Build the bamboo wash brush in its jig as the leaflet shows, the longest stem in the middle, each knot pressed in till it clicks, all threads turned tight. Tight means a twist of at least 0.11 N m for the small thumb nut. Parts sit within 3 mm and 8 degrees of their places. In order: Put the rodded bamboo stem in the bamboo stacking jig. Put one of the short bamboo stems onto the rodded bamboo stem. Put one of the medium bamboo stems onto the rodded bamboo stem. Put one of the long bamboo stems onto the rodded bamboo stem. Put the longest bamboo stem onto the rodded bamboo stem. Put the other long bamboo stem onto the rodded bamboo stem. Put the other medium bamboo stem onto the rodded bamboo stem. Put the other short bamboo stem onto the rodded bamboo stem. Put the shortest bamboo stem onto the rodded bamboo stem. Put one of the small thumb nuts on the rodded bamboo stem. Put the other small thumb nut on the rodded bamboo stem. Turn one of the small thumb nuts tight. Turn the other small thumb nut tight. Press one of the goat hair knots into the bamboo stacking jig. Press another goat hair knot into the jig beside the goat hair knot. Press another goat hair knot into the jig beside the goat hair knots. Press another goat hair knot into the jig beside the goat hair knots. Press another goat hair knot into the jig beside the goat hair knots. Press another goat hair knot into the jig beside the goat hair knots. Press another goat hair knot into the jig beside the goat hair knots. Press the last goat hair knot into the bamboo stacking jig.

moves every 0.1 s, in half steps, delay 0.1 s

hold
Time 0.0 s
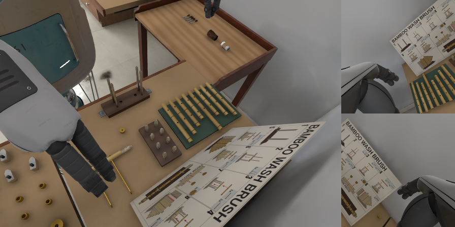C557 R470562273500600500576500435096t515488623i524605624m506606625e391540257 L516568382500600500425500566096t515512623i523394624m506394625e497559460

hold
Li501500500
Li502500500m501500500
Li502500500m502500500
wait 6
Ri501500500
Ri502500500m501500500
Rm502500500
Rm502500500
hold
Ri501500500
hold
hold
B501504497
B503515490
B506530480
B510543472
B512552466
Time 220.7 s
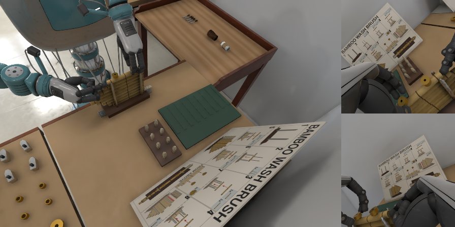C557 R454616345582524552555490417000t521544580i518548624m506543575e331596350 L474610361500600499440501580023t515472624i524434625m506434625e523548414

hold
L500502500503484500500
L501508502503462500500i500499500
L500508500500462500500t500495500i500504500m500504500
hold
L500500500500496500500m500504500
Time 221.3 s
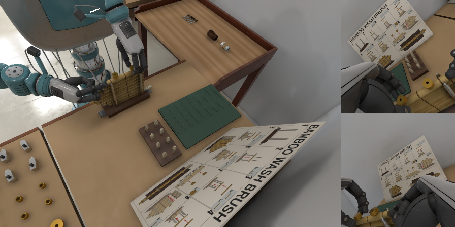C557 R454616345582524552555490417000t521544580i517548625m506543575e331596350 L474611361500600500424500565019t515470624i524436625m506436625e520552410

Lt500496500i500504500m500504500
Lt500496500i500504500m500504500
Lt500501500i500504500m500504500
Lt500494498i499502499m500502499
Lt502481493i498507497m500507496
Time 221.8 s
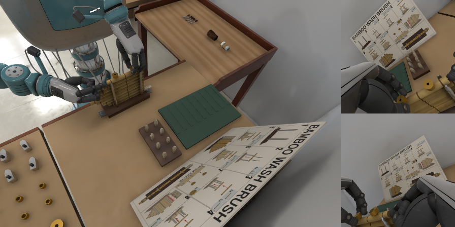C557 R454616345582524552555490417000t521544580i517548625m506543575e331596350 L474611361500600500424500565009t515465624i524441625m506441625e520552410

Lt503471488i497512495m499511494
Lt503470487i497513495m499513494
Lm499514493
Li498513495
L503500500500516500500t504472487
Ri500499500 L503500500500540500500e528476527
L503500500501556502500
L503500500501562502500
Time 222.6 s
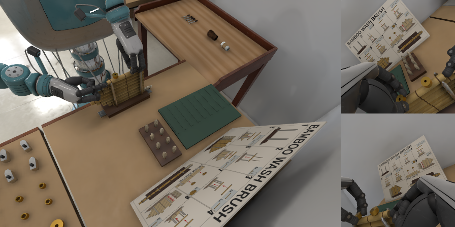C557 R454616345582524552555490417000t521544580i517549625m506543575e331596350 L474611361500600500438500579007t517463624i524442625m505442624e524548415

L503500500500564500500
L502500499500564500500t498473488i497514495m501511495
L500500500498564501500e528474547
Ri500498499 L498500501500564503500t494473488i498516494m501508496
L497502500501566502500t491474488i498517493m500506497
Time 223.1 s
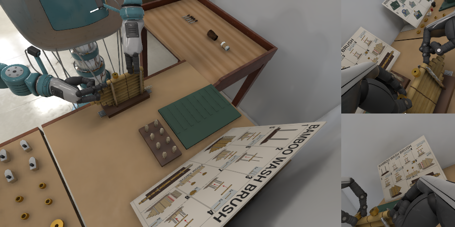C557 R454616345582524551555490417000t521544580i517548624m506543575e331596351 L475611361500600500491500600005t524463623i523439626m506446623e532542427

Ri500498499 L496504501503566500500
L494504502503550500500t489473487i498517493m500501499
hold
Ri500499500 Lt488473487
hold
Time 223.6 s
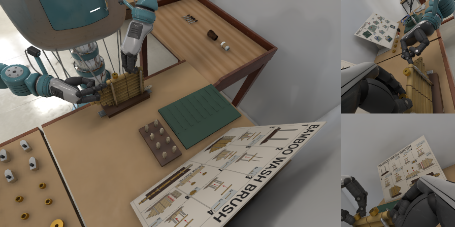C557 R454616345582524551555490417000t521544580i517548624m506543575e331596351 L476610361501600499529501596006t523463624i522437626m506448622e533538431

Ri500497499 Lt490474488m500501500
Ri500499500 Lt495488496i500509498m500501500
Lt501500500i500500499m500501500
L494506502503504500500t500501500i500499500m500499500
Lt500501500i500498500m500498500
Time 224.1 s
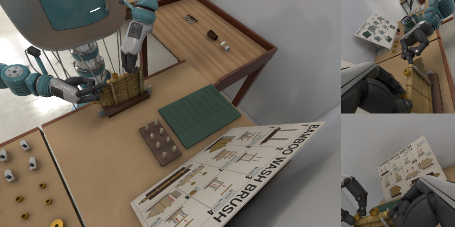C557 R454616345582524552555490417000t521544580i517547624m506543575e331596351 L475610361500600499530501596008t524465624i521436625m506448622e533538431

Ri500501500 Lt499501500i500497501m500497500
Lt499503499i500495500m500495500
Ri499501500 Lt495506500i501495500m501489502
Ri499502501 Lt493505500i502496499m501487503
Lm501488504
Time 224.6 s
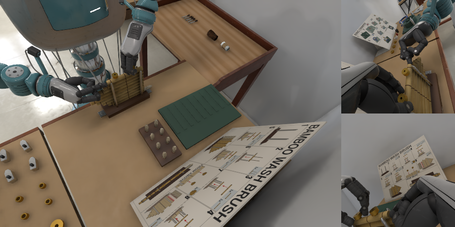C557 R454616345582524552555490417000t521544580i517547624m506543575e331596351 L475611361500600500530500595021t519471624i522431625m506438623e533538431

Lt496501501i502499500m500496502
L497502502503474500500i502500500m500500501e494512489
L497498502503432500500t499500500i503501500
L497496500500402500500t499500500i502501500m500502500e477540452
L500496497497394500500i500502501
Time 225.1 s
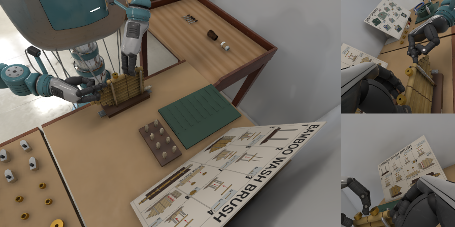C557 R454616345582524552555490417000t521544580i517548625m506543575e331596351 L474610362499600502489498599024t515471624i525430625m507434626e531543426

L499500496499392498500i499503501e450536420
L499504498499392498500i499501500m500501500
L499504498498420497500t500495500i499506500m500506500
L500502500500462497500i499507500
Lt500495500m500506500
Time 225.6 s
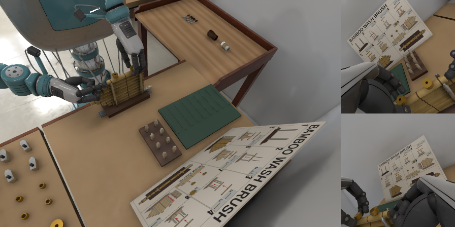C557 R454616345582524552555490417000t521544580i517548625m506543575e331596350 L474611361499600501425499566015t515468625i524436626m507439626e520552410

Lt500495499i500507499m500501499
L500500500499500498500t500500499i500507499
Lt501492498i500505499m500506498
Lt502481494i498508497m499511496
Lt503477492i498510496m499512495
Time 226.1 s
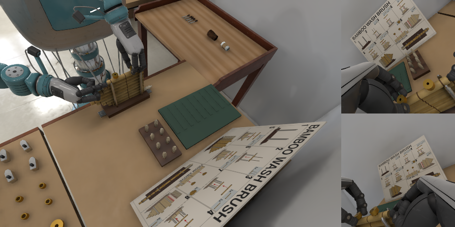C557 R454616345582524552555490417000t521544580i517548625m506543575e331596350 L474611361500600500424500565009t515465624i524441626m506441626e520552410

hold
Lt504476490i498511495m499513494
L500500500500516500500t504474489i497512495m499514493
L500500500501540502500t505471487i497514494m499516492e526478525
L500500500501558502500
L500500500501562502500t503475489i497513495m500512494
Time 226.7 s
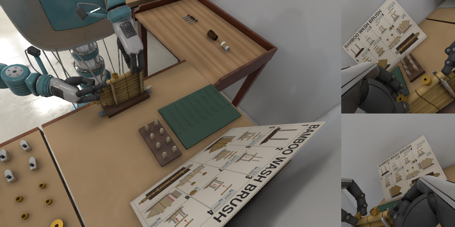C557 R454616345582524552555490417000t521544580i517548624m506543575e331596350 L475611361500600501443500582007t517464624i525441625m506443625e524548415

L500500500498562501500t500480492i497511496m500508497e534476549
L499500498498564501500t498480492m500507497
L498500501501564502500t496480492
L498502501501562502500t495479491i497512495
L498502501501564502500t494476490i498515494m499507496
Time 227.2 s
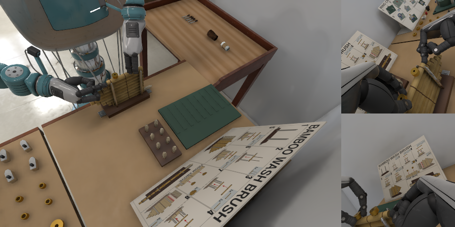C557 R454616345582524552555490417000t521544580i517547624m506543575e331596351 L475611361500600500497500600007t522465624i523439626m506446624e532542427

L497502502501564502500t493473488i498518493m499507496e512462523
L494504502501548502500t495472487i498520492
L491506502502524503500t497471487i497522492m500502500
L489506506504508502500t506478490m500505498
R500504503i499503501 Lt509478490i498517494m500509496
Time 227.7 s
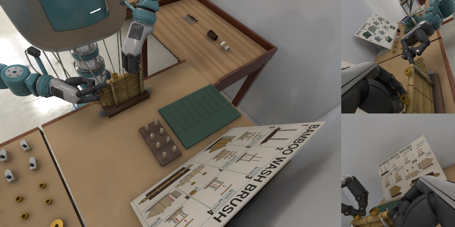C557 R454616345582524552555490417000t521544580i517547624m506543575e331596350 L476610360500600499530501595000t508458621i522440625m506448623e533536431

hold
Lt509481492i499515495m500507497
Lt506495498i499506497m500498500
Ri499504501 L487506510t505509502i500497499m500489502
Lt505513502i500495499m501487502
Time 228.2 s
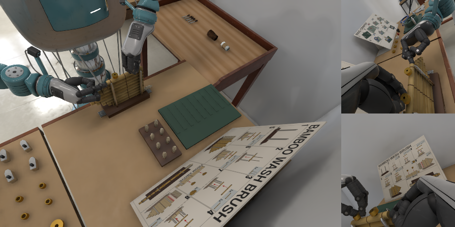C557 R454616345582524552555490417000t521544580i517547624m506543575e331596350 L476610360500600499530501595003t510460622i523439625m506445623e533536430

Lt507514503i500495500m500490502
Ri499504501 Lt506511502i501496501
Ri499504501 Lt502504501i501496501
Ri499505501 Lt499499500
L498504501502472499500i501496501
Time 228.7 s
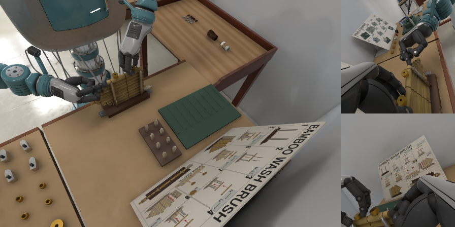C557 R454616345582524552555490417000t521544580i517548624m506543575e331596350 L475610361500600500531500595023t516474625i524436625m507435625e533536430

L498500501502430499500i501496501
L500500500500402500500e474544452
Ri499505501 L500500497500394500500
L499500496499392498500i500501500e447538420
L500504497499392498500t500498500
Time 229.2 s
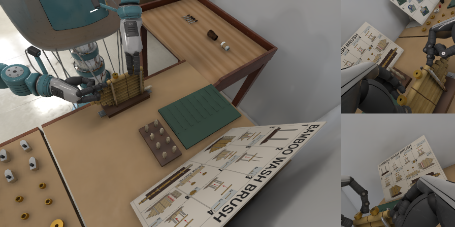C557 R454616345582524552555490417000t521544580i517548625m506543575e331596350 L474610361499600501453499588023t515472625i524432626m507435625e526547418

L500504500499418498500t500494500i499507500m500505500
Ri499506501 L498502501500460497500
Lt500494500i500507500m500505500e489498486
Lt500495500i500507500m500500499
Lt500498499i500502499m500502499
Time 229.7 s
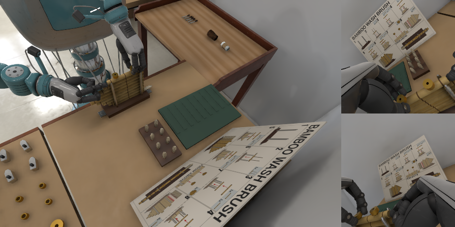C557 R454616345582524552555490417000t521544580i517548625m506543575e331596350 L474611361500600500424500565012t515466625i524440626m507439626e520551410

Lt501487495i498507497m499507497
Lt502478491i498511495m499512495
Ri498506501 Li498511496
Ri498507501 Li498511496
hold
L502500499500516500500t503479492i497511496
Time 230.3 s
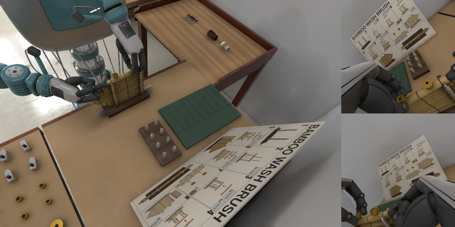C557 R454616345582524552555490417000t521544580i517549625m506543575e331596350 L474611361500600501424500565008t515464624i525441625m506440625e520551410

Ri498507501 L502500499500540500500i497512496
L501500502500558500500
L500500500501564502500t502478491i497513495m500510496e538474547
Ri498507501 L500500500501564502500t501477490i497514494
Ri498507501 L500500500500562503500
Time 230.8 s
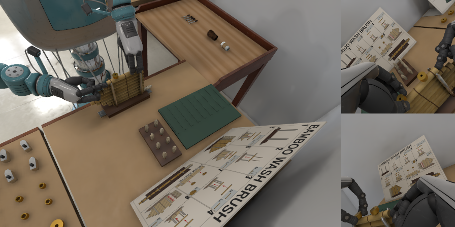C557 R454616345582524552555490417000t521544580i517549625m506543575e331596350 L474611361500600501459499591007t518464624i524441626m506441625e528546420

L500500500498562501500t497481492i498512495m500508496e526478545
Ri498508501 L498502501500564500500t495480492i498514495m500507497
L497502500501564502500t493477490i498516494m500507497
L497502502502564503500t492474488i498518493m500506497
L497504502502548503500t490472487i498520492e506468511
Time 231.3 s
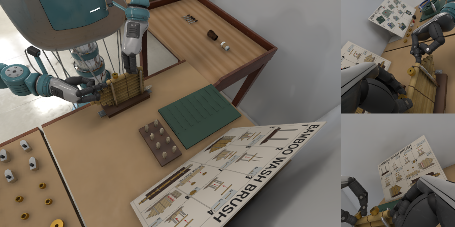C557 R454616345582524552555490417000t521544580i517549625m506543575e331596351 L475610361501600500514500599006t525464624i522438626m506447623e533539430

Ri498509502 L494504502501524502500i499520492m500503498
L492506503503508500500t490472487i500519493m500502499
L492506503
Lt491473487
Ri498510502 Lt495487495i500509497m500501499
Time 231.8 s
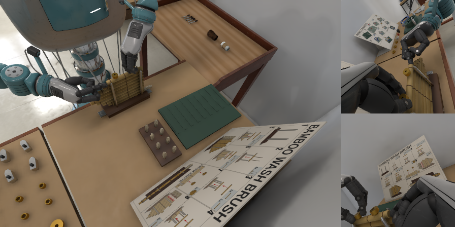C557 R454616345582524552555490417000t521544580i517549625m506543575e331596350 L476610361500600499529501596006t522464624i522437626m506447623e533536431

Ri498510502 Lt501500500i499500500m500500499
L492508503t501501500i499499500m500499500
Lt500501500i500498500m500498500
Ri498510502 Lt499501500i500497500m500497500
Lt499503499i500496500m500496500
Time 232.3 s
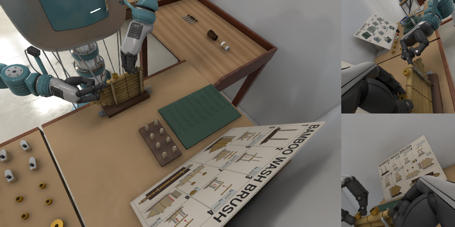C557 R454616345582524552555490417000t521544580i517549625m506543575e331596350 L475610361500600499530501595010t524466624i521436626m505446622e533536430

Ri498510502 Lt496507500i501494500m501490502
Ri498510502 Lt494506500i502495500m501488503
Lt494503501m501489503
Li502499499m500496501
L497492500503496500500t498500500i503500499m500501500
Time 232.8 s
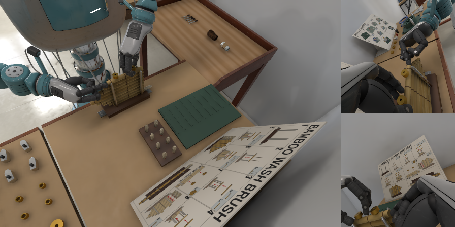C557 R454616345582524552555490417000t521544580i517550625m506543575e331596350 L475610361500600500531500595026t517472624i522430626m506432625e533536430

L494476499503492500500
L487474492502474499500t499500500i501502500
L478486484500450500500i500504501
Ri498508501 L468498474500426500500i499504501
Ri498508501 L462500469499410498500e437530400
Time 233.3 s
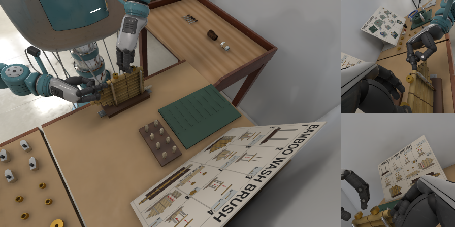C557 R454616345582524552555490417000t521544580i517551625m506543575e331596350 L471606359500600501504499600024t516472625i524433625m506434625e529539421

Ri498508501 L460500470499410498500e422524396
L465500474499422498500e421522412
L476508481499444498500
Ri498507501 L487522490499470498500
L495522496500488500500
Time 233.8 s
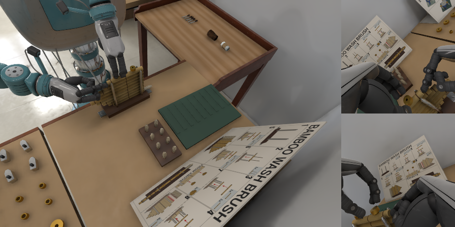C557 R454616345582524552555490417000t521544580i517551625m506543575e331596350 L463607352500600500442500581023t516472625i524434626m506434625e513545402

L500512500
hold
hold
L502502499500496500500
Ri499506501 L500504497499478498500
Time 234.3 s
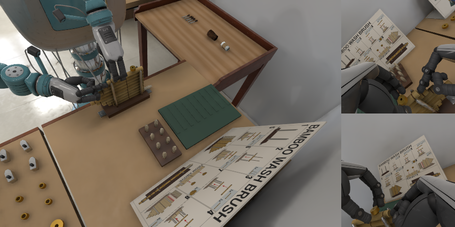C557 R454616345582524552555490417000t521544580i517551625m506543575e331596350 L462610352500600500438499579023t516472625i524434626m506434625e512547402

L500508497499460498500t500497500i500504500m500502500
L500506497500468500500t500495500i500506500m500505500
Lt500495500i500506500
Lt499495500i500507500m500505500
Lt499495500i500502499m500505500
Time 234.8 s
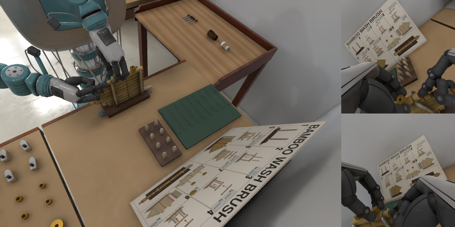C557 R454616345582524552555490417000t521544580i517550625m506543575e331596350 L462611352500600500424500565013t515467625i524440626m506439625e508550399

Lt500499500i500503499m500501500
Lt501488496i498508497m500504497
Lt502479492i498512496m499509495
Lt502478491i497512495m499510495
Li497513496
L502500499500504500500m500510496
L503500500500526500500t502477491i497514495m500512495e518482511
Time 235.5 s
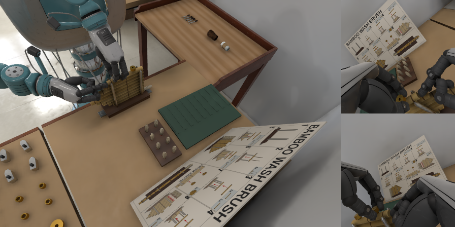C557 R454616345582524552555490417000t521544580i517550625m506543575e331596350 L462611352500600500424500566008t516464624i524442626m505440625e508550399

Ri498506501 L503500500500550500500t502478491i498513495m500511495
L503500500500560500500
L503500500500562500500t500475489i497514494
L500500500500564500500t499472488i496515494m500511495e540476537
L500500500501564502500t498471487i495516493m500512494
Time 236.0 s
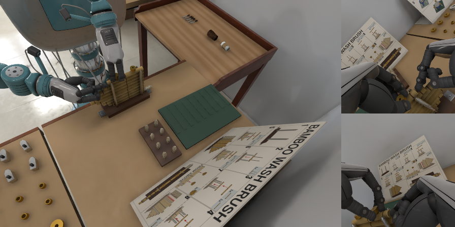C557 R454616345582524552555490417000t521544580i517550625m506543575e331596350 L463611352500600500462500593006t520464624i525443626m506442624e518544407

L500502500503564500500t496471487m500511495
Ri498507501 L501502502503564500500t493472486i497518492
L501502502501564502500e523472530
L500504503501560502500t488473487i498518492m500507496
Ri498508501 L496504505503540500500t491476489i497517493
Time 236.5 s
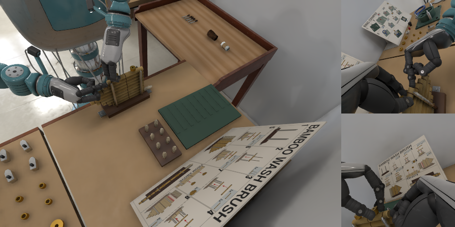C557 R454616345582524552555490417000t521544580i517549625m506543575e331596351 L463610351500600499519501598002t529461623i523441626m506447623e525537416

Lt490475490i497519493m499506497
L496506505
Lt490481491i498519493m500508496
Ri498508501 Lt493485492i498518493m500507496
Ri498508501 Lt492492496i500512495m500503498
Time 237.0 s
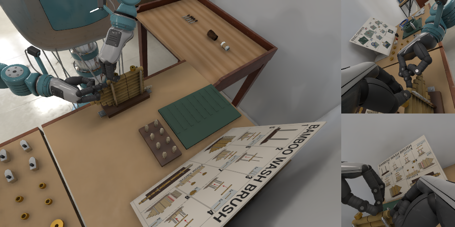C557 R454616345582524552555490417000t521544580i517549625m506543575e331596351 L463610351500600499530501595000t530451620i522443626m505448623e525536416

Lt490508502i501501498m501493501
Lt489520505i502491500m501487503
Ri498509501 Lt488523506i501491500m501486503
Lt487526506m501490502
Ri498507501 Lt486521502i500497500m501497500
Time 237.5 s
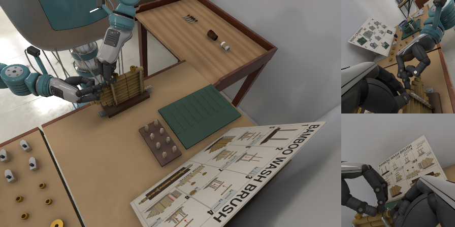C557 R454616345582524552555490417000t521544580i517551625m506543575e331596351 L462610352500600500531500595015t522466624i524436625m506436625e525536416

Lt494505500
L503504498502492499500t500497500
L503502500502456499500t502494500
L502500499502416499500t502496500i500498500e474534465
Ri498506501 L500498497500396500500
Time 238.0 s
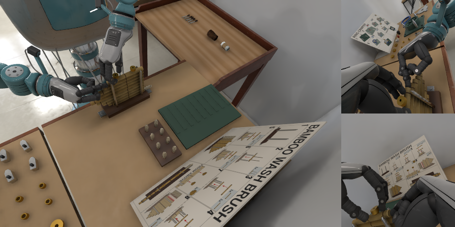C557 R454616345582524552555490417000t521544580i517551625m506543575e331596350 L462610352500600500511500599024t514473625i524435625m507434625e523540413

L499500496499392498500t501499500e442532436
L499502498499392498500i500501500
L499504498499398498500t500497500m499503500e428536441
L500504500499434498500t500494500i500504500m499505500
L500500500i500504500m500505500
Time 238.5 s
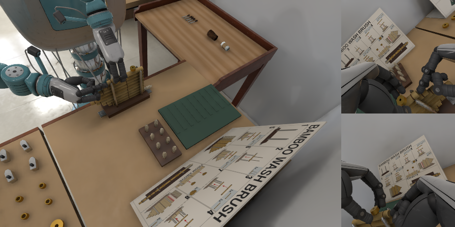C557 R454616345582524552555490417000t521544580i517550625m506543575e331596350 L462611352499600501428499569020t515471625i524435625m506436625e509548399

Lt500495500i500504500m500505500
Lt500495500i500504500m500505500
Lt500500499i500504501m500499500
Lt500500499i500505500m500499499
Lt501487496i499504498m500507497
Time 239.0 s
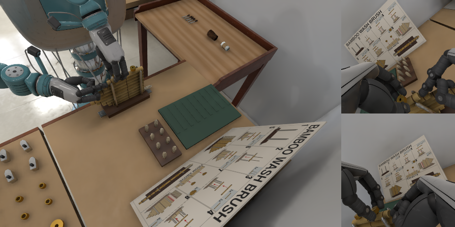C557 R454616345582524552555490417000t521544580i517550625m506543575e331596350 L462611352500600500425500566013t515467625i524440626m506439626e508549399

Lt502477492i498507496m499512495
Lt502479493i498507497m499510496
Lt502478492i498509497m499511496
hold
L502500499500504500500m500512495
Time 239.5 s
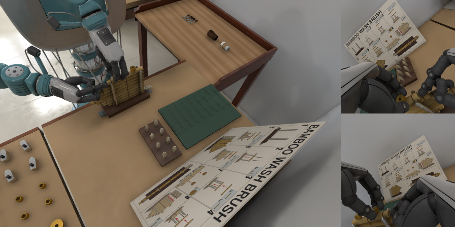C557 R454616345582524552555490417000t521544580i517550625m506543575e331596350 L462611352500600500425500566008t515464624i524441625m506440625e508549399

L502500499500524500500t502476490i498511496m500513494
L502500499500548500500t502477491i498510496
L502500499500560500500
L502502499500564500500t501474489i498511496e542474536
L502502499501564502500t499471487i497512495m499513493
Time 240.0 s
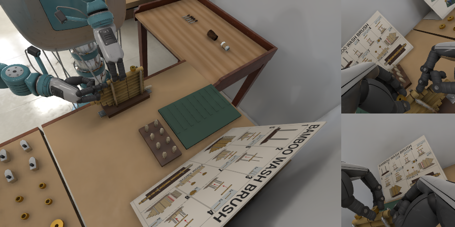C557 R454616345582524552555490417000t521544580i517550625m506543575e331596350 L463611352501600500452500588007t519464624i524441625m506442625e516545405

L499500498501562502500t498470486i497513495
Ri499506501 L499500498500562500500t496471486i497514494m500512494
L499500498500564500500t494472487i498515494e530476533
L499502498501564502500t491473487i498517494m501509496
L497502500501560502500
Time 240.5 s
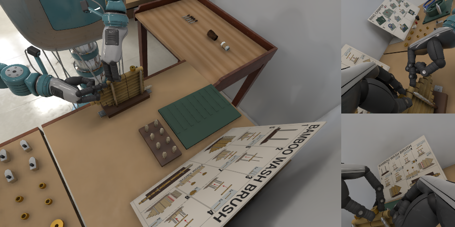C557 R454616345582524552555490417000t521544580i517549625m506543575e331596350 L463610352501600500508500600005t524462624i522438625m505447623e524539414

Ri498508501 L497502500501540502500t488472487i499519493m501503499
Lt487472486i500518493m500501499
hold
Lt485472486i499517493m500501499
Ri498509502 Lt491477490i499513495
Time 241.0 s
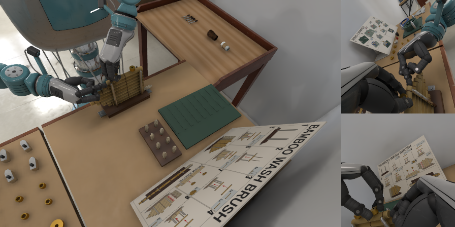C557 R453616345582524552555490417000t521544580i517549625m506543575e331596350 L463610352501600499529501596004t525463624i523437626m505449622e526537416

Lt495493498i500505499m500501500
Lt501501500i500500501m500499500
Lt500501500i500499500
Lt500501500i500497500m500498500
Lt499502500i500497500m500496501
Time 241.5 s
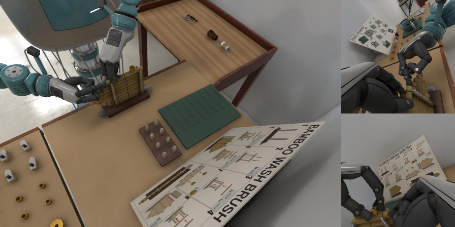C557 R453616345582524552555490417000t521544580i517549625m506543575e331596350 L463610351501600499530501595007t526465624i522436626m505449622e526537416

Lt497506500i500494500m500490501
Ri498509502 L494502502501500502500t492508500i501494500m501486503
L496502501t492505500i502496499m501486502e498494497
Ri498509501 Lt494502500m501492502
Ri498508501 L500502500502494499500t496500500i502500500m500499501
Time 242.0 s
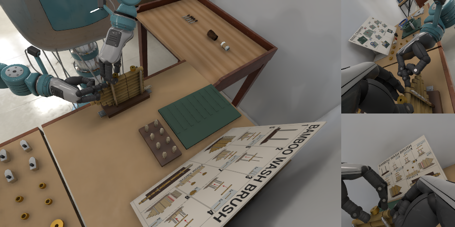C557 R454616345582524552555490417000t521544580i517550625m506543575e331596350 L463610352500600499530501595026t518472624i523429625m506433625e525536416

L498500501502458499500i501501500m500502500
L498498501501418502500i501502500e476534468
L499496498498398501500i500502500
L500498497499394498500i499503500e440534437
L500502497499392498500i499503500
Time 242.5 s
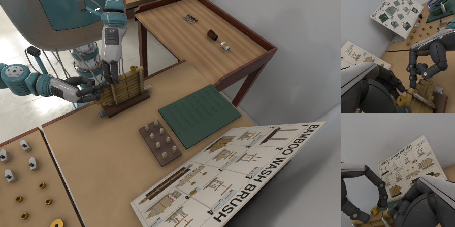C557 R454616345582524552555490417000t521544580i517551625m506543575e331596350 L462610352499600500472499596024t515472624i525431625m506434625e518544406

L500504497499400498500t500498500m500502500e430536443
L500504500499436498500t500495500i500505500m500504500
Ri499507501 Lm500504500
Lt500496500i500505500m500504500
Lt500496500i500505500m500505500
